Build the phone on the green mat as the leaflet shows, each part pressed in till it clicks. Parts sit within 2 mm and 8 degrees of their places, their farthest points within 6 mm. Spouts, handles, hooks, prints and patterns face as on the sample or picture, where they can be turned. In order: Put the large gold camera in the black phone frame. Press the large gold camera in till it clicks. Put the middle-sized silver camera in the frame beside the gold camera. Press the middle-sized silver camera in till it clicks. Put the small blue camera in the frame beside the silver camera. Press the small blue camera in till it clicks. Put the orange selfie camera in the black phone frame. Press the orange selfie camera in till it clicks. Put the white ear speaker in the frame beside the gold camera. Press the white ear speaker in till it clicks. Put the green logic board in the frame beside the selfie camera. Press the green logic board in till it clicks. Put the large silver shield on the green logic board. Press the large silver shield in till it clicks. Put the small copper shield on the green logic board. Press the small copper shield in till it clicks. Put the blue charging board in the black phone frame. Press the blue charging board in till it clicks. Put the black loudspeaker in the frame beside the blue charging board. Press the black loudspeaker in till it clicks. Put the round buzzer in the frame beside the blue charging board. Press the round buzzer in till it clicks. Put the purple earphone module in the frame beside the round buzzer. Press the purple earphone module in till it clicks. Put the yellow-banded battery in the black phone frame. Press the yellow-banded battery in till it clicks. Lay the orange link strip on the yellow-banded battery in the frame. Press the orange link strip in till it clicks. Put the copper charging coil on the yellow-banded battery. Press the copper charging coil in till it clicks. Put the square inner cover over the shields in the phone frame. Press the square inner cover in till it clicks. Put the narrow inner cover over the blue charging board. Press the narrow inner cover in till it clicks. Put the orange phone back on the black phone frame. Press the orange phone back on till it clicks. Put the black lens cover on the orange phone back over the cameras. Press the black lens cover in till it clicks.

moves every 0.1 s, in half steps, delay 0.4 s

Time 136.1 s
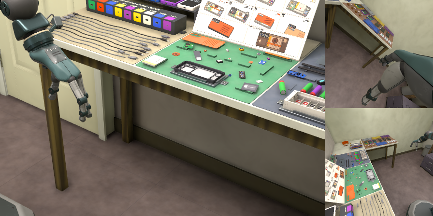C531 R444643492500600500574500433096t515488623i521606624m504606625e354583567

hold
R500496500
R500490500e500490500
R500478500e500478500
R500468500e500466500
R500460500e500460500
R500452500e500456500
R500446500e500456500
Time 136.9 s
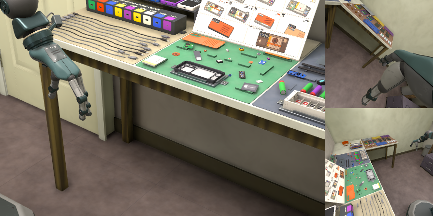C531 R444641492500600500574500433096t515488623i521606624m504606625e354582567

R500450500e500456500
R500456500e500456500
R500458500e500456500
R500458500e500456500
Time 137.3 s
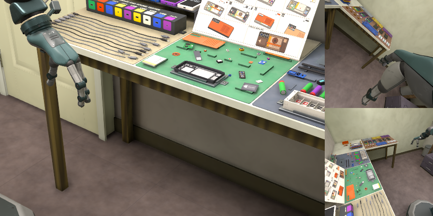C531 R444632492500600500574500433096t515488623i521606624m504606625e354575567

R500456502e500456500
R500454502e500456500
R500458500e500456500
R500458500e500456500
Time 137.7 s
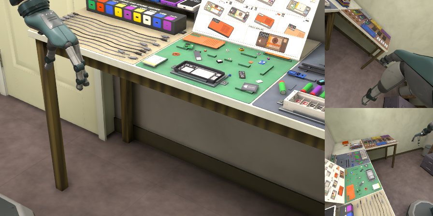C531 R444622492500600500574500433096t515488623i521606624m504606625e354565567

R500456500e500456500
R500454500e500456500
R500456500e500456500
R500458500e500456500
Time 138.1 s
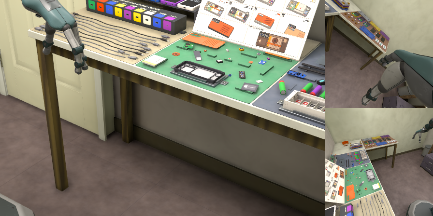C531 R444613492500600500574500433096t515488623i521606624m504606625e354556567

R500456500e500456500
R500456500e500456500
R500456500e500456500
R500458500e500456500
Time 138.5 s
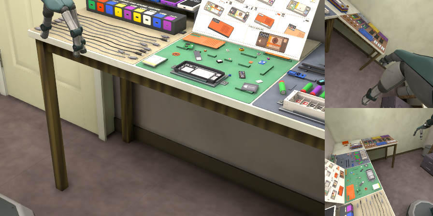C531 R444604492500600500574500433096t515488623i521606624m504606625e354547567

R500458500e500456500
R500464500e500456500
R500474500e500462500
R500484500e500476500
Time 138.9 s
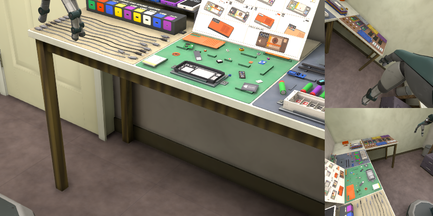C531 R444594492500600500574500433096t515488623i521606624m504606625e354538567

hold
hold
R497504543500494500500
R492508587500488500500
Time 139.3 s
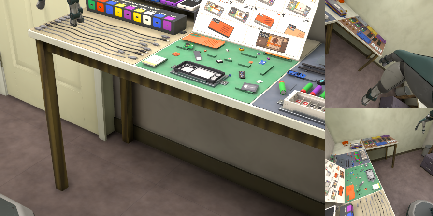C531 R444588492500600500574500433096t515488623i521606624m504606625e354529567

R491510611500484500500
R491512611500484500500
R494516607500484500500
R494514609502482500500
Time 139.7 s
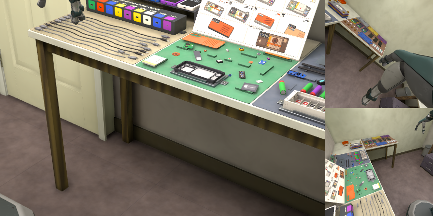C531 R444589497500600500576500435096t515488623i521606624m504606625e353527569

R495512612502482502500
R495512610502480502500
R497516610500480500500
R495514610500478500500
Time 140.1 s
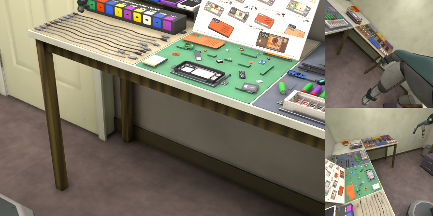C531 R442591519500600499583499444096t515488623i521606624m504606625e344522580

R493514613502478500500
R495514612502478502500
R497514612502476502500
R497514612502476500500
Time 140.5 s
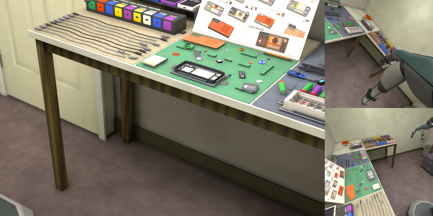C531 R440594542500600499590499457096t515488623i521606624m504606625e337519588

R495514612502476500500
R493512615502474500500
R493512615500472500500
R495510614500472500500
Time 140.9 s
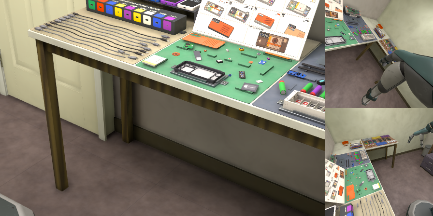C531 R439597564500600499596500472096t515488623i521606624m504606625e330519592

R495512614502472502500
R495518612502474502500
R495532610502474500500
R494544607502474500500
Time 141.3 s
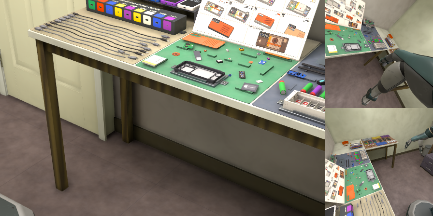C531 R438600586500600499600500491096t515488623i521606624m504606625e326519593

R494558596502478500500
R494572584502480500500
R495586568502484500500
R497596551500488500500
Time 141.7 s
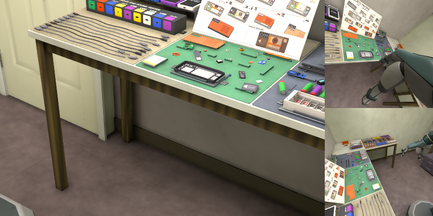C531 R437605607500600499599500510096t515488623i521606624m504606625e326519593

R499598533
R499590520502498500500
R498556511
R499520504500500500500
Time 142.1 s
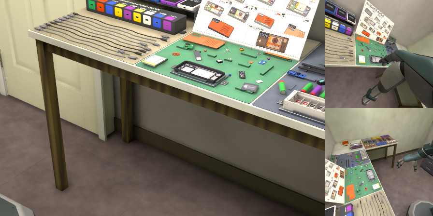C531 R436621623500600500597500523096t515488623i521606624m504606625e335519595

hold
hold
hold
B500500495
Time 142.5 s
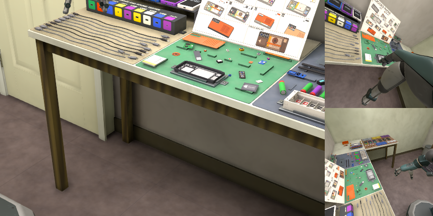C531 R436636626500600500597500525096t515488623i521606624m504606625e347522599

B500500485
B500500473
R502500498 B500500463
B500500454
B500500445
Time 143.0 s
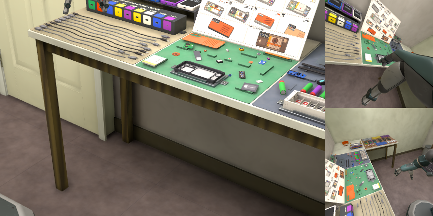C531 R436636626500600500597500525096t515488623i521606624m504606625e347522599

R500500498 B500500437
B500500430
B500500425
B500500420
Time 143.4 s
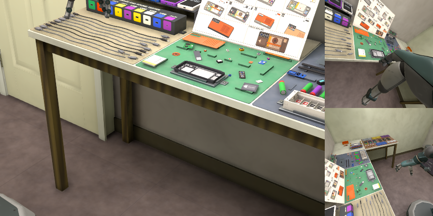C531 R439636613500600500599500515096t515488623i521606624m504606625e349522595

B500500418
B500500417
R500500498 B500500417
B500500418
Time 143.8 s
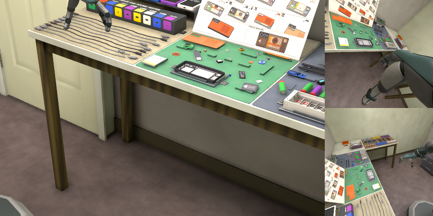C531 R442636588500600500600500495096t515488623i521606624m504606625e350522588

B500500421
B500500427
B500500433
B500500440
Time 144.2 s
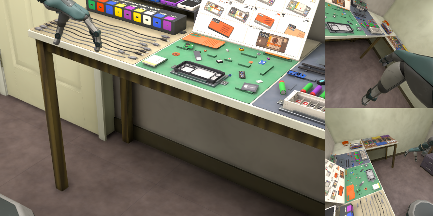C531 R438636557500600500596500472096t515488623i521606624m504606625e349522579

R500500500 B500500447
B500500457
B500500467
R500498502 B500500478
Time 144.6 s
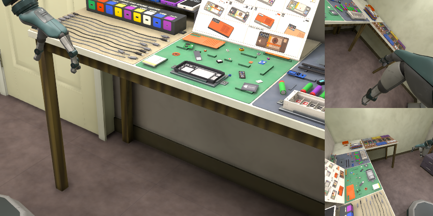C531 R429636530500600500588500452096t515488623i521606624m504606625e346522571

B500500488
R502500502 B502500496
B508500500
B516500501
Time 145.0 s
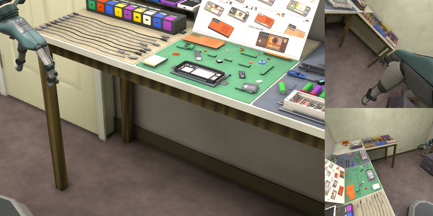C531 R420636515500600500581500441096t515488623i521606624m504606625e344522567

B525500501
B533500500
B541500500
B548500500
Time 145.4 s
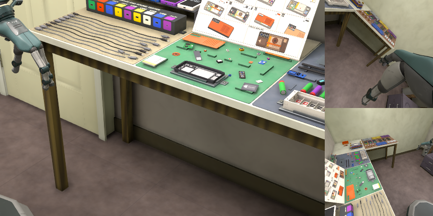C531 R420636513500600500579500439096t515488623i521606624m504606625e345522566

B554500500
B559500500
B564500500
R500500500 B568500500
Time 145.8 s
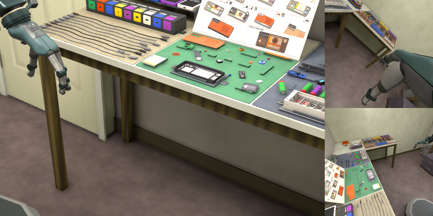C531 R432636507500600500579500439096t515488623i521606624m504606625e356522560

B571500500
B574500500
B575500500
B574500500
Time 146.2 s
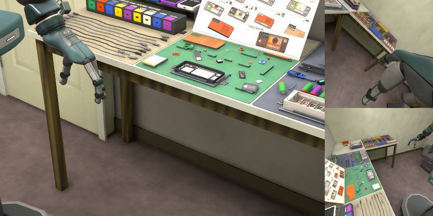C531 R454636497500600500579500439096t515488623i521606624m504606625e378522550

B573500500
B572500500
B569500500
B565500500
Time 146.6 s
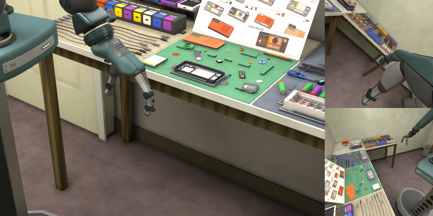C531 R481636484500600500579500439096t515488623i521606624m504606625e406522537

B560500500
B555500500
B548500500
B542500500
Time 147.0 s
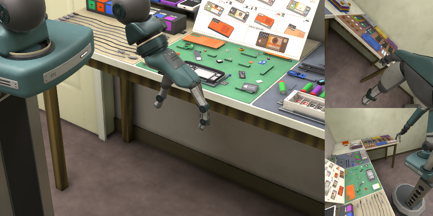C531 R508636471500600500579500439096t515488623i521606624m504606625e433522524

B535500500
B527500500
B518500500
B509500500
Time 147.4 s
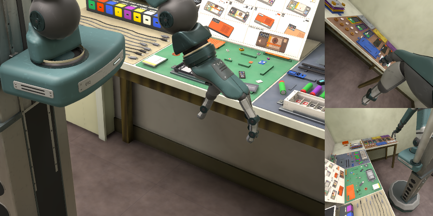C531 R530636461500600500579500439096t515488623i521606624m504606625e454522514

B503500502
B500500510
B500500523
B500500537
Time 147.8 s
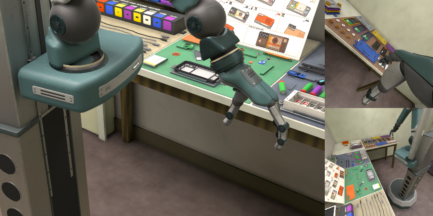C531 R540636456500600500579500439096t515488623i521606624m504606625e465522509

R500500502 B500500548
R500500502 B500500557
R500500502500498500500 B500500565
B500500572
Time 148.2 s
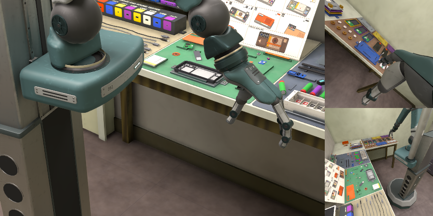C531 R543636459500600500581500441096t515488623i521606624m504606625e466522509

B500500577
B500500580
B500500582
B500500581
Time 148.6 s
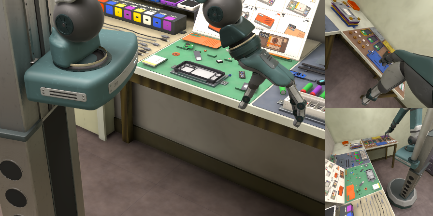C531 R552636477500600500589500455096t515488623i521606624m504606625e468522515

B500500578
B500500573
B500500566
B500500557
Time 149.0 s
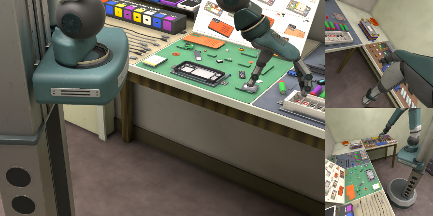C531 R561636506500600500597500477096t515488623i521606624m504606625e471522523

B500500547
B500500536
B500500525
R502500498 B500500513
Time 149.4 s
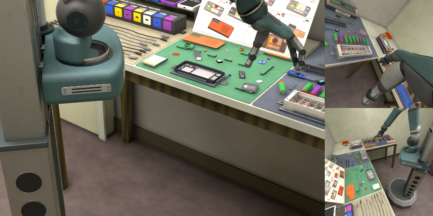C531 R563636533500600500600500498096t515488623i521606624m504606625e471522531

R502500498500502500500
hold
R500500500500500500500
hold
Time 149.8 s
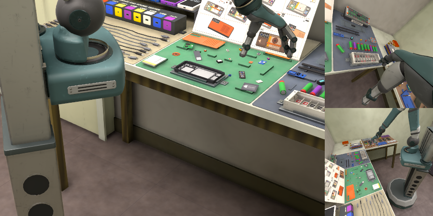C531 R562636548500600500600500510096t515488623i521606624m504606625e471522535

hold
hold
Ri499500500m500490500
Ri497500500m500466493
Ri495500500m501445471
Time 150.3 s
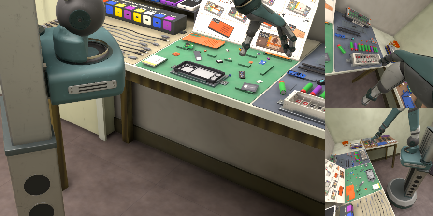C531 R562636548500600500599500510096t515488623i521606624m504606625e471522535

Ri495500500m502452457
Rm502474462
hold
Rm500497492
Rm500500495
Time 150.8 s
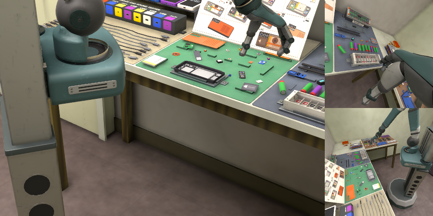C531 R562636548500600500599500510084t515488623i518605624m504569616e471522535

hold
hold
R480510538500490500500m500500499
R460520574500480500500
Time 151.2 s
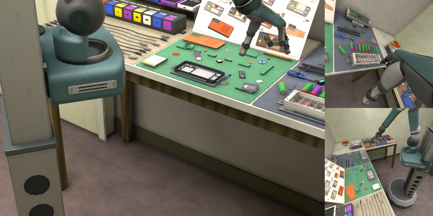C531 R562636548500600500599500510072t515488623i515605624m506543578e471522535

R447524594500474500500
R447522596500474500500
R447524596500472500500
R448526598500472500500
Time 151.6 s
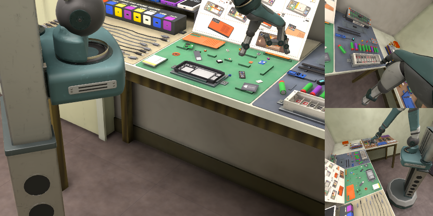C531 R561637551500600500599500512072t515488623i515605624m506544575e470522536

R448524600502472502500
R446524601502472502500
R444524601502472502500
R444524599502472500500
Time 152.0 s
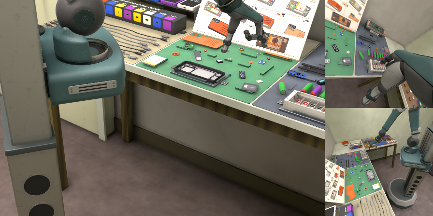C531 R550641569500600499595500531072t515488623i515605624m506544574e470522540

R444520601502472500500
R444518601500472502500
R446526599500474502500
R449540592502476500500
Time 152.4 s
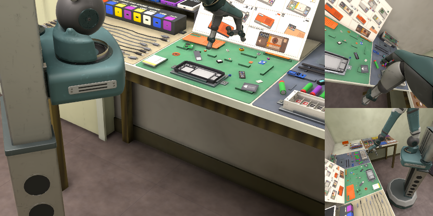C531 R540646589500600499587500549072t515488623i515605624m506544574e471523546

R455562579502480500500
R464578563500484500500
R475588543500490500500
R486584525502494500500
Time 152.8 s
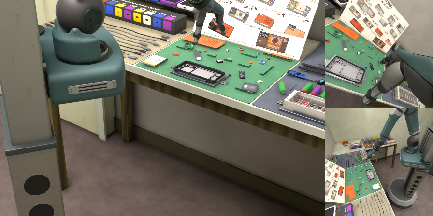C531 R530651608500600499576501565072t515488623i515605624m506544574e473525555

R491554510
hold
hold
R498500500
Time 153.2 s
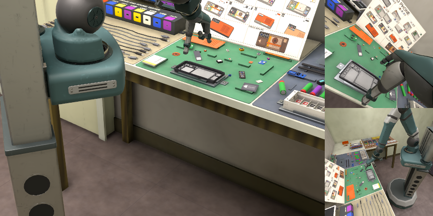C531 R524666621500600499567500574072t515488623i515605624m506544574e481534569

hold
hold
hold
hold
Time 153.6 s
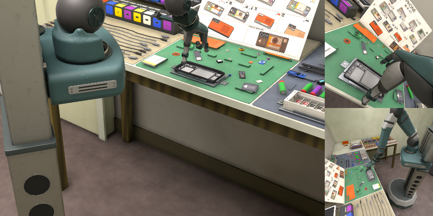C531 R522673622500600500567500575072t515488623i515605624m506544574e484538574

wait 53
R512500510502504502500t500505502i500490502
R522500521505508503500t500512501i500483498
R531500529507512505500i500484497
R536500532507512505500t500511499i500487488
